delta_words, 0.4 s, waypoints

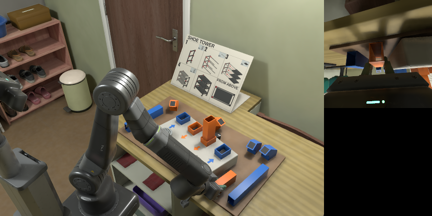R 174 912 667, 61 64 46, -60 0 80, 30. Base. Camera 956, -3 62 78, 100 5 0

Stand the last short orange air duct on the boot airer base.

R up 12 away 2 tipaway 0 close 30 B500500500
